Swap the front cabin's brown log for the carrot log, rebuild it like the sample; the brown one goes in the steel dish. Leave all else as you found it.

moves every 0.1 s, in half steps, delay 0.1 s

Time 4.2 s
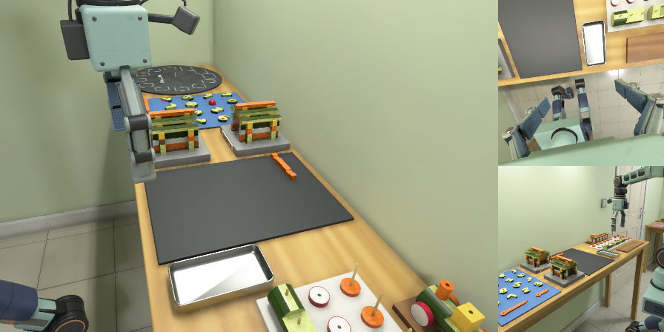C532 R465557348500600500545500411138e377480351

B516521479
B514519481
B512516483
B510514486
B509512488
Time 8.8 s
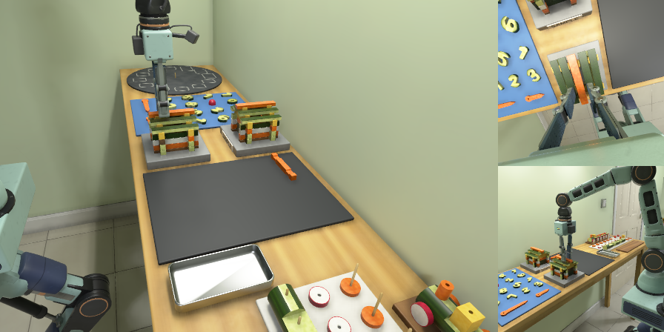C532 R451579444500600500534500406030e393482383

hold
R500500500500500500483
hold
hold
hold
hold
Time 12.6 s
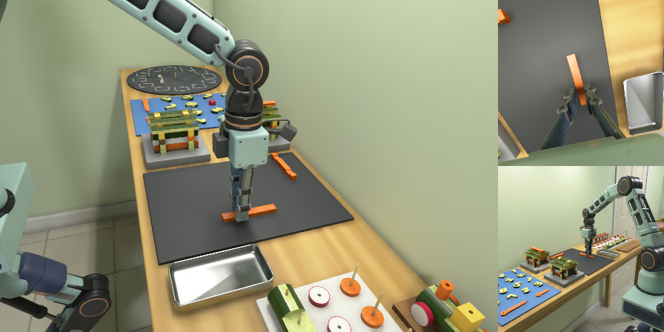C532 R502604379500600500535500406019e424494370

hold
R500498500
R500486500
R499474503
R489466513
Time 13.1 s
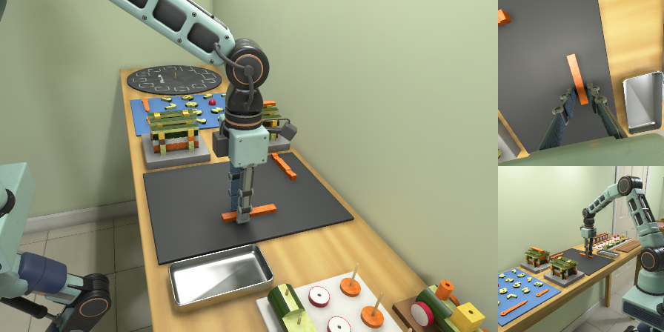C532 R502603379500600500535500406030e423494370

R476462530
R456460553
R442462572
R434462582
R434462582
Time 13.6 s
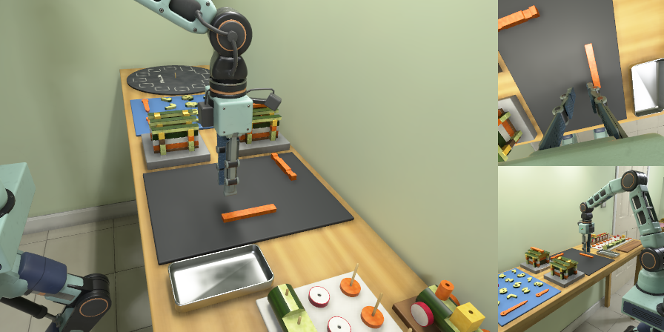C532 R493593390501600500535500406030e413488373

R434462582
R435464581
R435468581
R435472581
R435476581
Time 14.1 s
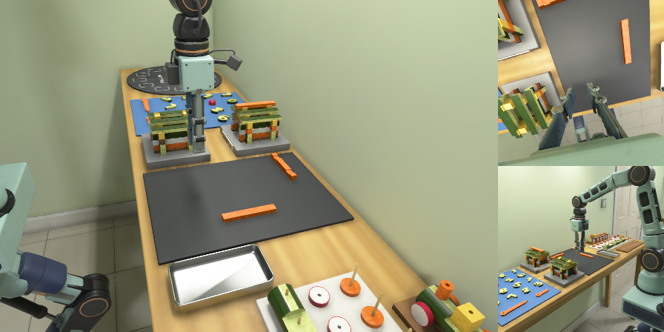C532 R475583412501600500535499406030e399483377

R435480581
R434488579
R438494577
R453500559
R471504537
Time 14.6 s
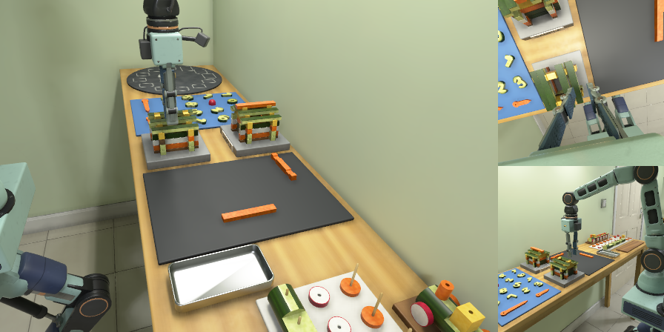C532 R457578434501600499535499406030e392482380

R485504518
R495504507
hold
R502502499
hold
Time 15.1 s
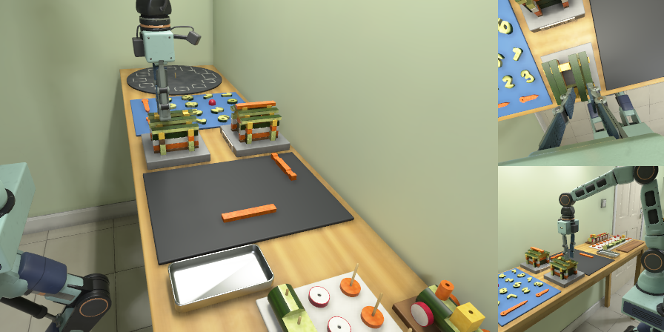C532 R453579439500600500535500406030e392482381

hold
R500512500
R497520499
R497518499
R499516498500502500484
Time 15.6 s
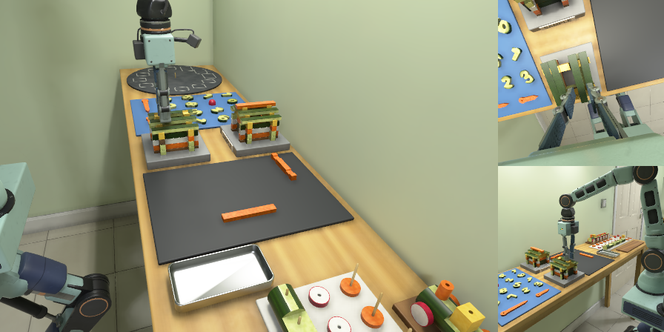C532 R452581439500600500535500406030e392482381

hold
hold
hold
hold
hold
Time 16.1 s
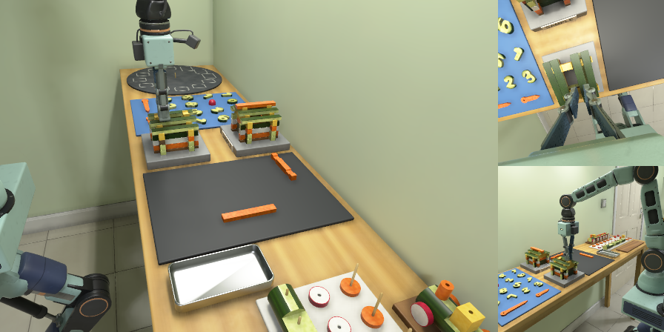C532 R452581440500600502535502406015e392482381

R502498492
R502484492
R501472497
R501468497
R504476484
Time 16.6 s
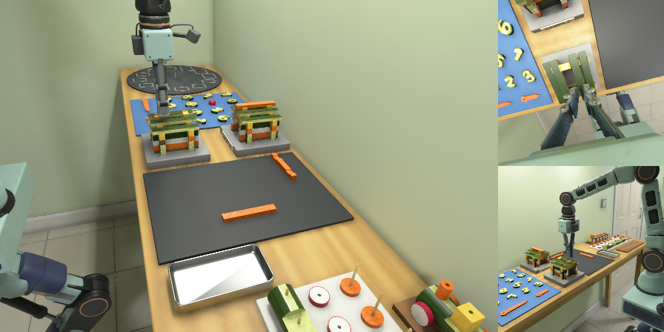C532 R452577439500600500534500406014e391482381

R510488462
R518500435
R526508409
R527516402
R528522399
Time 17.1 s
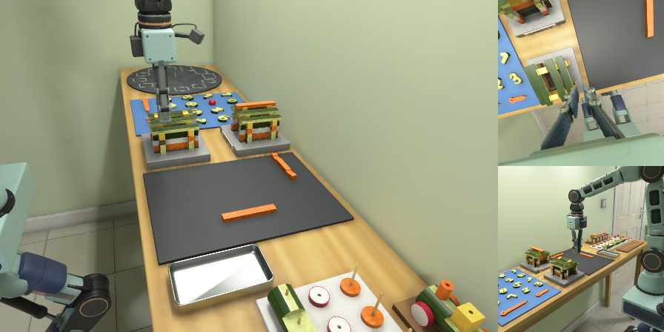C532 R456575426500600500535500406014e387481377

R528526399
R528530399
R528534399
R526536400
R526536400
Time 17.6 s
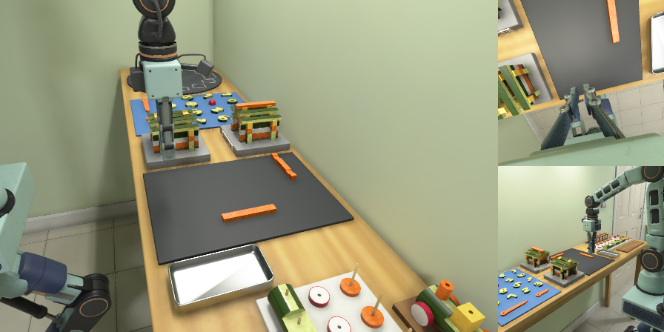C532 R465584395500600501534501406014e386480373

R528538399
R529538398497500499500
R526536405
R520534426
R515534450497500499500
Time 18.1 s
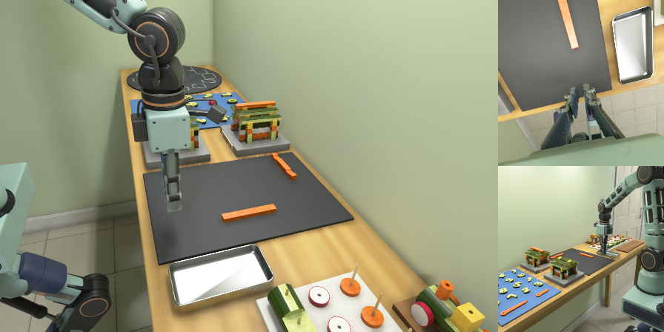C532 R471593370500600500535500406014e394482370

R508530477
R503526494
R500522500
R499516503
R499510503
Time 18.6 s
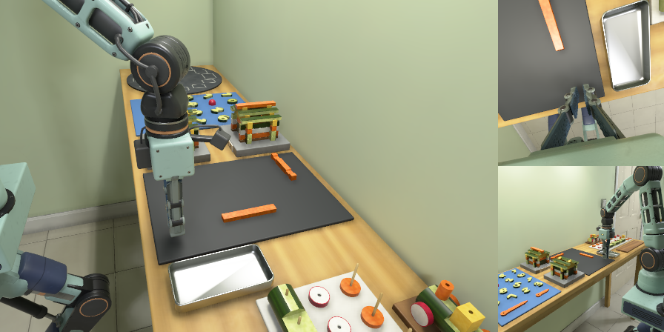C532 R474602363500600499535499406014e400483369

hold
R500500500
hold
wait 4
R497492511500500500516
R495484524
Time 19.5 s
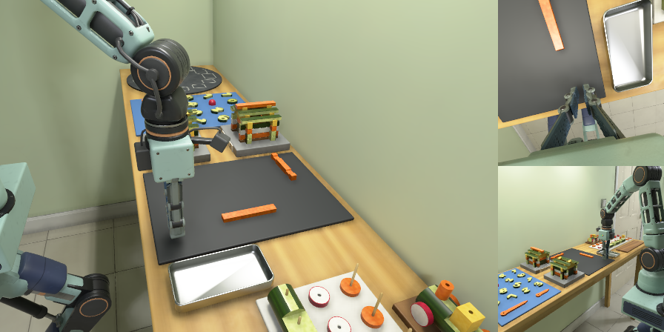C532 R474603363500600499535499406014e400483369

R490478543
R488474560
R484468581501498502500
R481464596
R480464601
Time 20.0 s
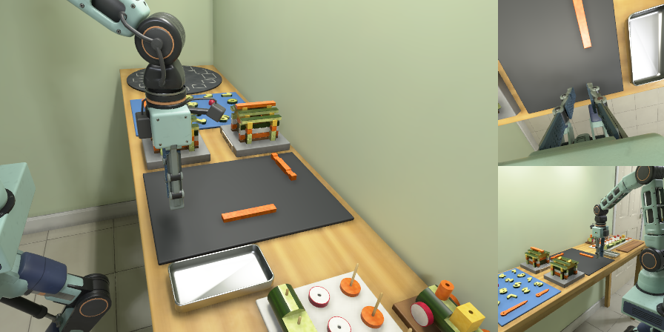C532 R470595380500600499535499406030e394482372

R478464602
R479464604502498499500
R481462603
R480464601
R480468601
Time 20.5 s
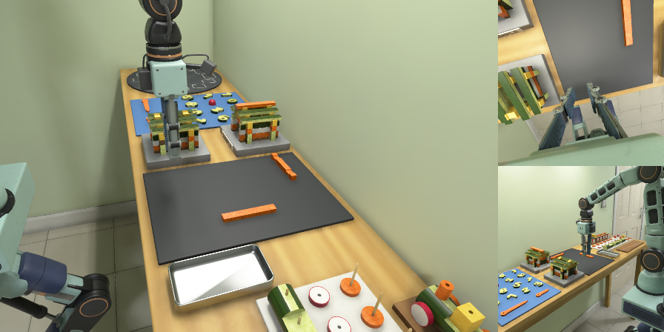C532 R464584408501600499536499407030e389481375

R479470604501498502500
R480474601
R483482588503498501500
R487488570
R490492547
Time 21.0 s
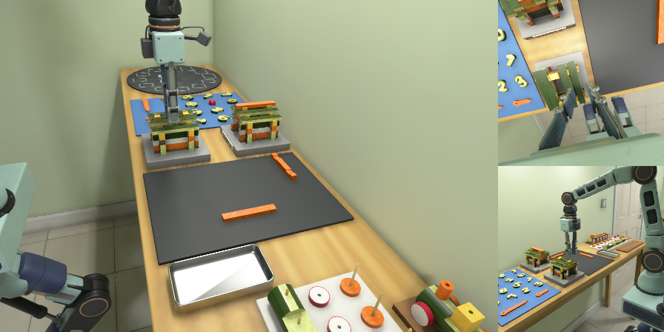C532 R458578435500600499537500407030e393482381

R494496529
R497498515
R500500504
hold
hold
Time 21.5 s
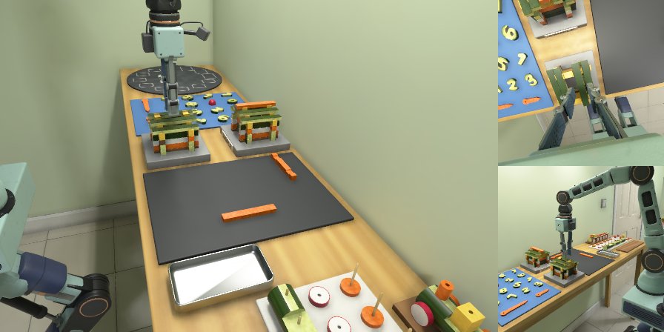C532 R457577441500600500537500407030e395483383

hold
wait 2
R502510499
R502522499
R502526499
R500524500
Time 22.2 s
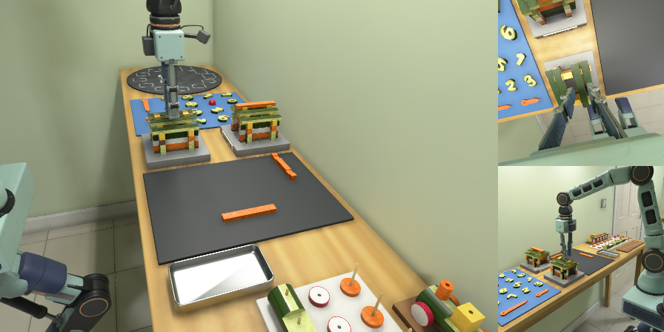C532 R458579440500600500537500407030e395483383

R500516500
R500508500
hold
R500500500
R500498500500500500484
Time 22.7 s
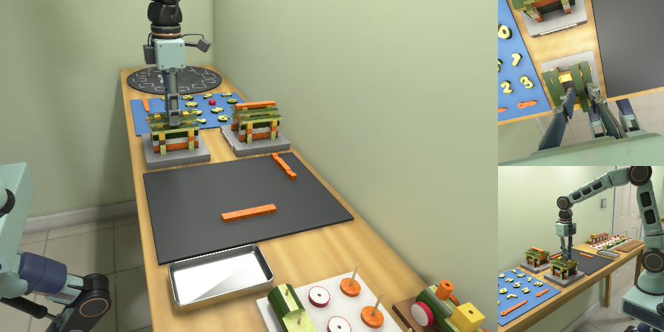C532 R458583440500600500537500407030e397483384

hold
R500500500
hold
hold
hold
R500478500
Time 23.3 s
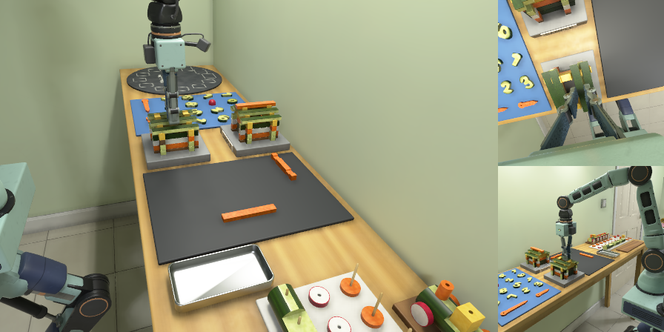C532 R458583440500600500537500407016e396483384

R501458497
R504460484
R511478464
R518492435
R523502411
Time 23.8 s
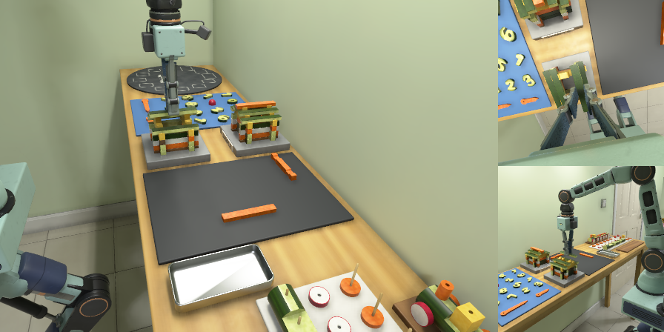C532 R459575436500600500537500407016e394482382

R527512402500502500500
R528522399
R527528402
R529530401
R527534402
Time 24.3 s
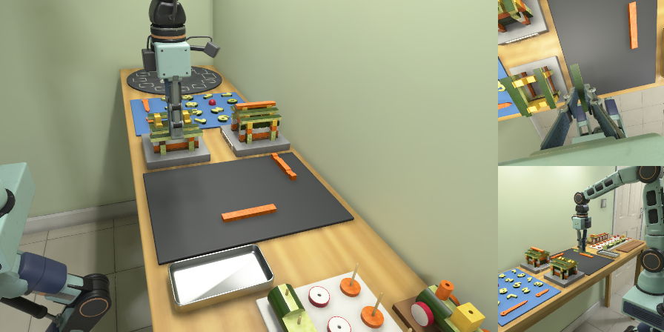C532 R466579410500600501537501407016e390481376

R526538400
R528540399497502499500
R526542400
R527542402
R526542405
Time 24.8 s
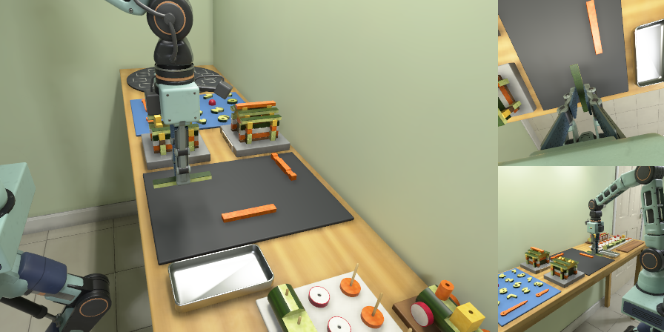C532 R474590383500600500536500407016e395482373

R521538428
R513534454499502498500e527508482
R506532478
R503530494
R499524503
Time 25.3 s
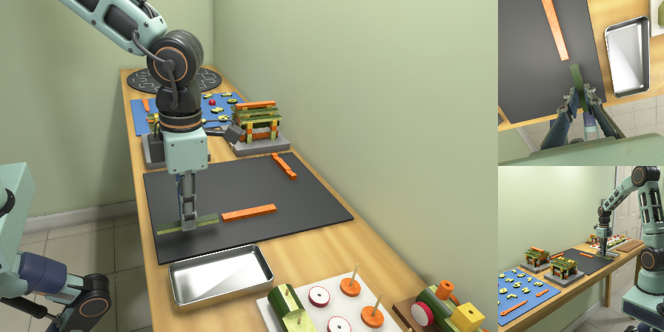C532 R478600365500600500535500406016e403484368

R499518503
hold
R500502500
hold
hold
R500502500500500500514
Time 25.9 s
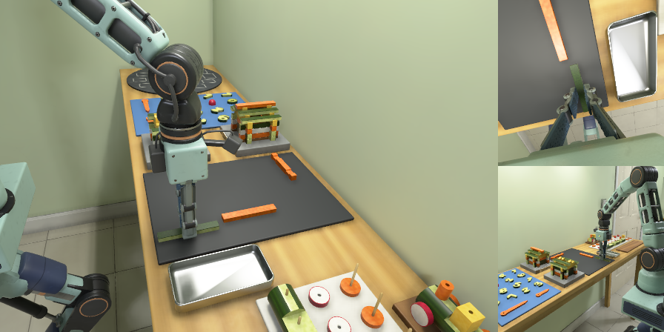C532 R478604365500600500535500406016e405485368

hold
hold
hold
R500492500
R500476500
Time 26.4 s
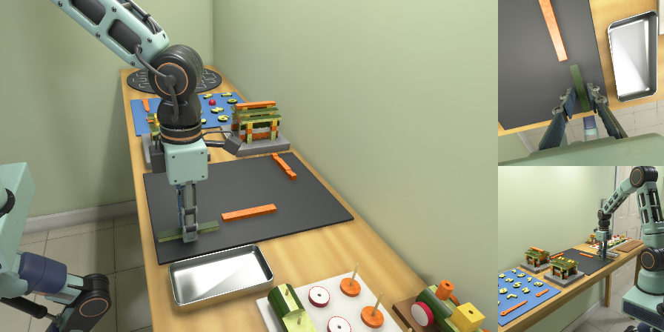C532 R478605365500600500535500406031e405485368

R498466508
R493464525
R486466552
R478464579
R473466594501498502500
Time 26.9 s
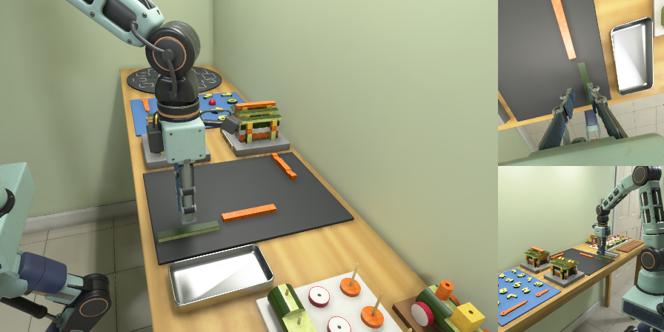C532 R477596371501600500535500406031e400483370

R470466597
R472466601
R473470598500500500500
R472472596
R471472599
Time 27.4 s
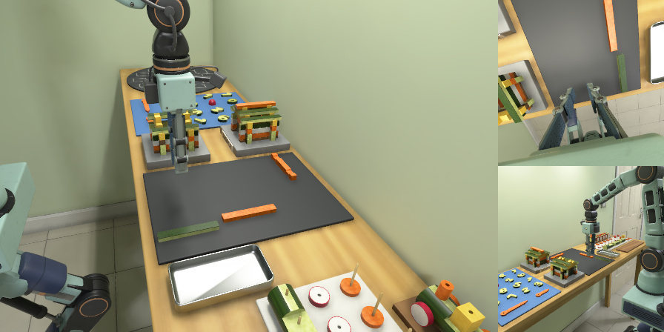C532 R469587398500600499536499407031e392481374

R472474601503498501500
R473478598
R473480598
R471484599500498500500
R471488599
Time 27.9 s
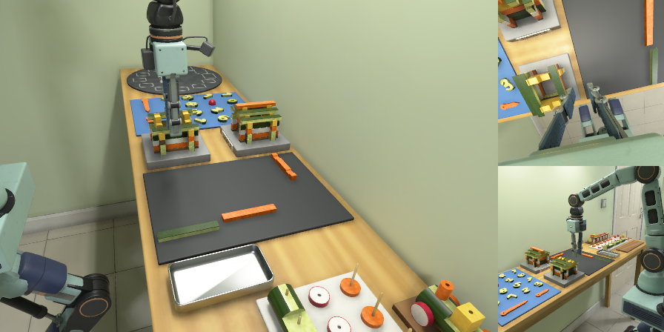C532 R461580425500600500537500407031e392482379

R473494598
R478498582
R484502560
R489504534
R496504514
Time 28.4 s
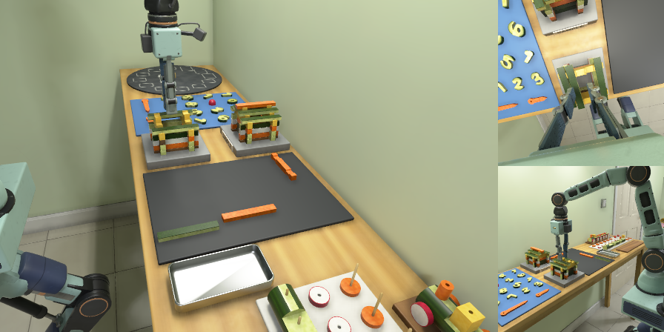C532 R454579449500600499538499407031e398484386

hold
hold
hold
R500512500
R500522500
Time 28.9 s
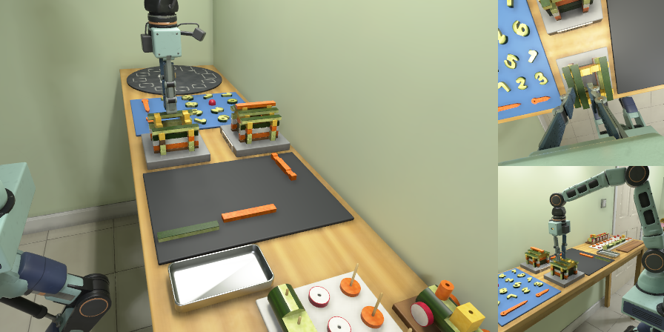C532 R454579451500600500538500407031e398484387

R500520500
hold
hold
R500500500500500500483
hold
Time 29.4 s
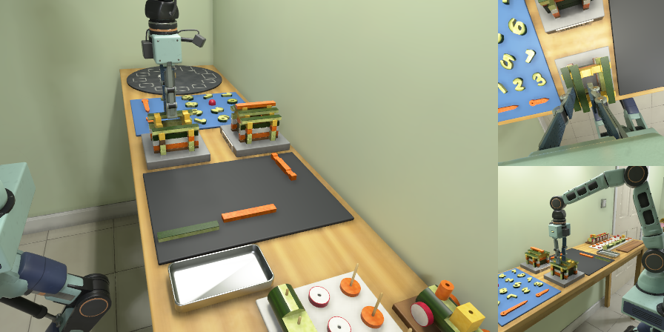C532 R454583451500600500538500407030e399485387

hold
hold
hold
hold
R500478500
R502458496
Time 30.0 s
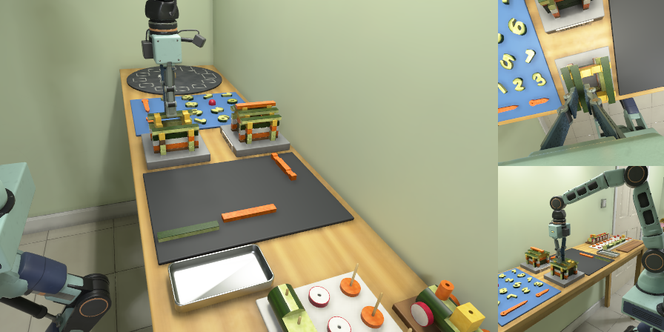C532 R454583451500600500538500407016e399485387

R511460487
R524478470
R544494447
R559504430
R563514425
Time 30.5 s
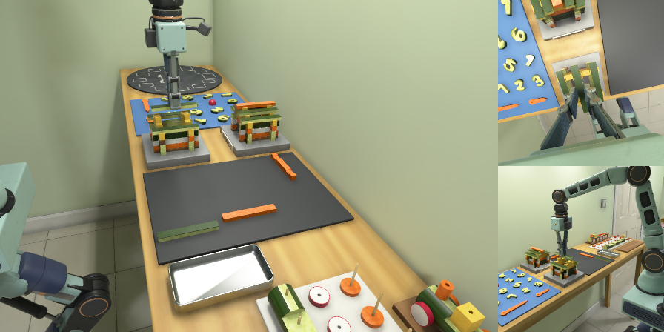C532 R459575444500600500538500407016e398484385

R565522424500502500500
R566528421
R565532424
R565534424
R565538424500502500500
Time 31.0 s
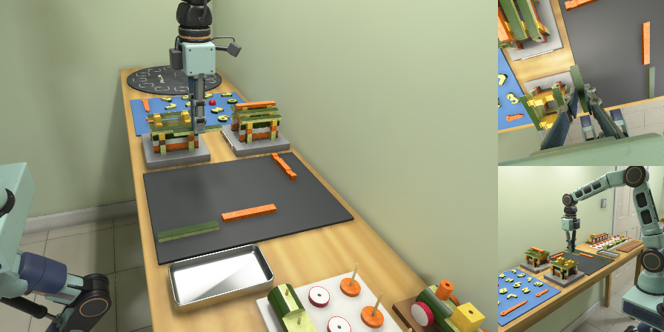C532 R477582423500600500537501407016e404485381

R564540422
R566542421
R565542424
R562540428499502498500
R546538444
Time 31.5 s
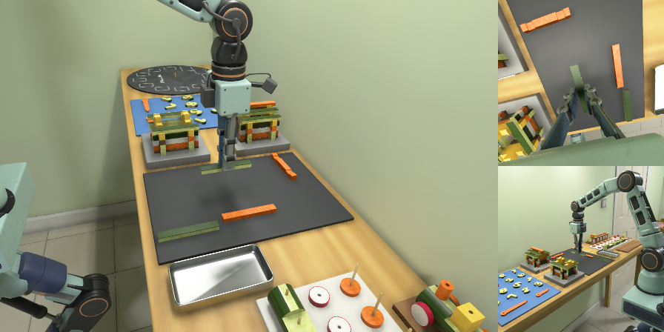C532 R495593402499600501536501407016e417491377

R529536463
R515532482
R505530497
R498524501
R498516501
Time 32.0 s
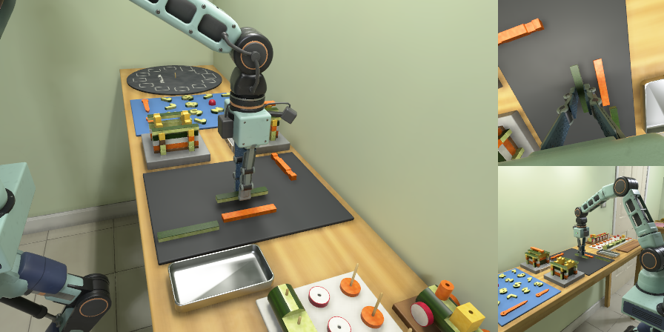C532 R503603392500600501535501406016e425495375

R500508500
hold
hold
R500504500500500500514
hold
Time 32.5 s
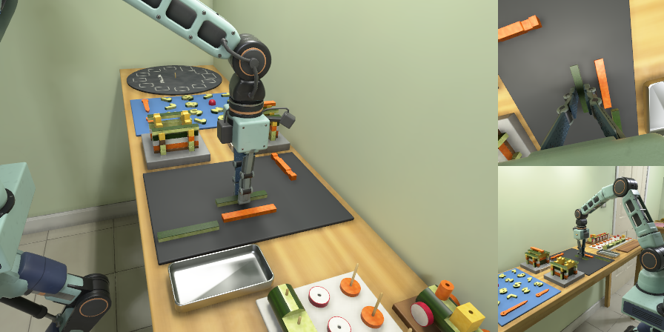C532 R503604393500600501535501406016e426496375

hold
hold
hold
hold
R501490502
R501476502
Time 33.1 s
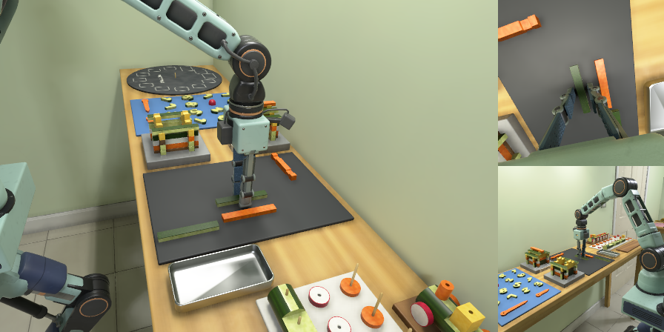C532 R503605393500600501535501406030e426496375

R494464506
R482460517
R466460533
R447460553
R435460564500498500500
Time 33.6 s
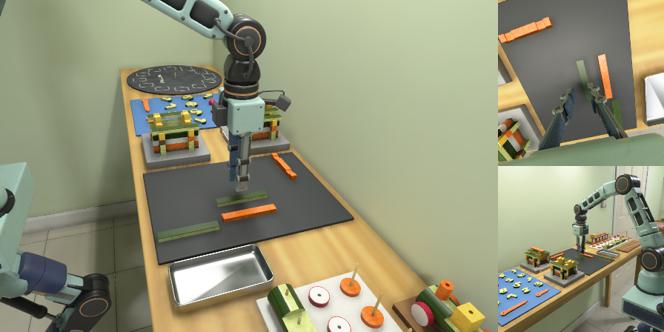C532 R500597395500600501535501406030e420492376

R434462565
R432464566
R434468565
R435472564501498502500
R435476564
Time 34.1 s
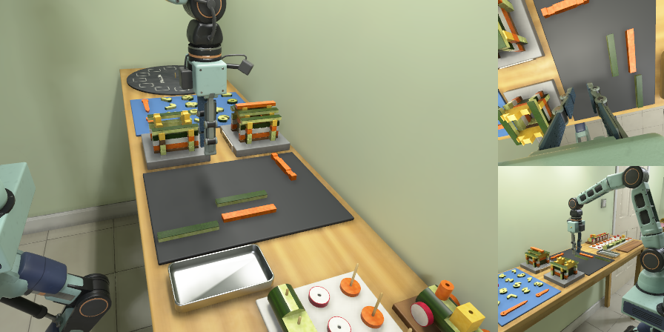C532 R481586415501600500536500407030e405485380

R433482568
R435490567
R443496558500498500500
R458502540
R479504524
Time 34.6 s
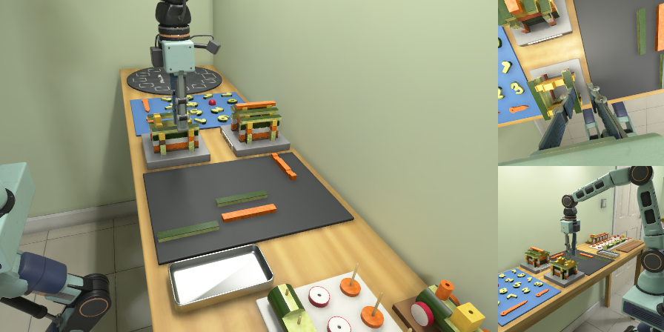C532 R464581431500600500537500407030e396483382

R492504509
R497504502
hold
hold
hold
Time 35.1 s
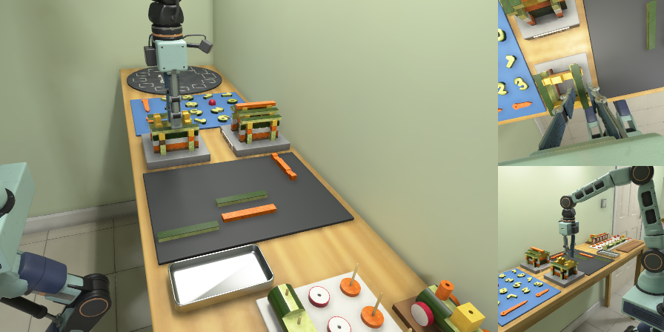C532 R460582435500600500538500407030e395483382

R502512499
R502522499
R500518500
hold
R500502500
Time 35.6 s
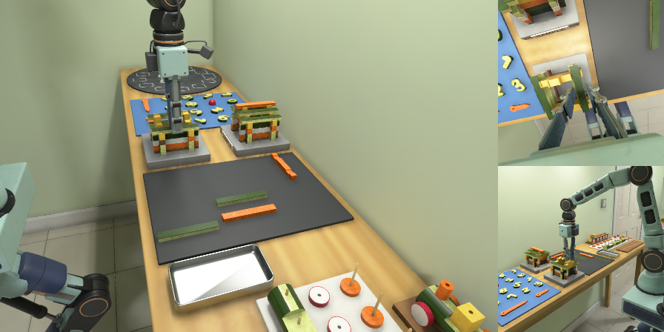C532 R460585435500600500538500407030e397483383

R500500500498500501483
R500500500
hold
hold
hold
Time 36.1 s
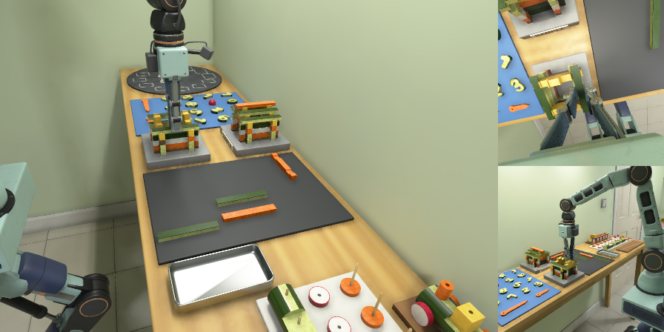C532 R460586435500600500538500407017e397483383

hold
R500478500
R501458497
R503462485
R509478467
R515496441501502502500
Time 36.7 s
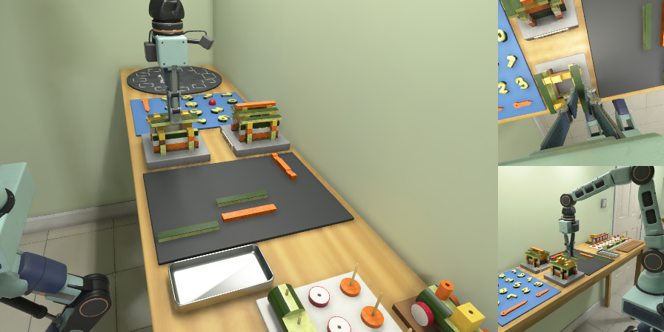C532 R460579434500600500538500407016e395482381

R521506419
R520516410
R520524410
R522530409499502498500
R522534409
